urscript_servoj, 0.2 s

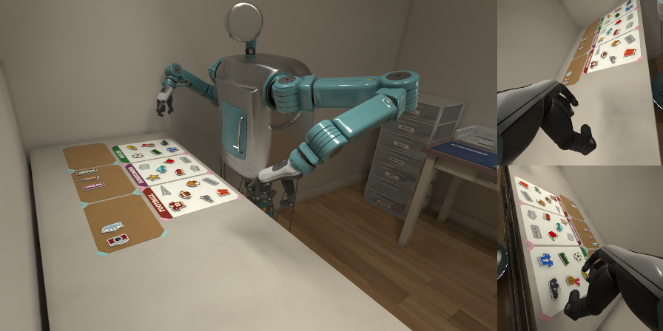R joints -29 45 60 133 92 -89 -33, 286 -410 132, 0 0 -100, 76 65 1, 28, tips 16 17 106, 16 77 108, 6 43 74. L joints 79 125 -87 124 125 -47 -59, 273 459 132, 0 0 -100, -77 64 0, 28, tips 16 -17 107, 16 -76 107, 6 -44 75. Torso joints 261. Base. Camera 673 976 535, -49 -77 -41, -86 51 7
servoj([-0.5067, 0.7832, 1.0480, 2.3171, 1.6123, -1.5570, -0.5692]) # right
rq_move(181) # right
set_thumb([0.016, 0.017, 0.106]) # right
set_index([0.016, 0.077, 0.108]) # right
set_middle([0.006, 0.043, 0.074]) # right
servoj([1.3728, 2.1855, -1.5182, 2.1628, 2.1848, -0.8252, -1.0265]) # left
rq_move(180) # left
set_thumb([0.016, -0.017, 0.107]) # left
set_index([0.016, -0.076, 0.107]) # left
set_middle([0.006, -0.044, 0.075]) # left
set_torso([0.261])
set_base([0.000, 0.000, 0.0000])

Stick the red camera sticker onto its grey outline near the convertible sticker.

servoj([-0.5060, 0.7856, 1.0459, 2.3176, 1.6113, -1.5562, -0.5665]) # right
rq_move(182) # right
servoj([1.3727, 2.1831, -1.5181, 2.1602, 2.1849, -0.8256, -1.0266]) # left
set_thumb([0.017, -0.017, 0.106]) # left
set_index([0.016, -0.077, 0.107]) # left
set_base([0.008, 0.008, -0.0983])
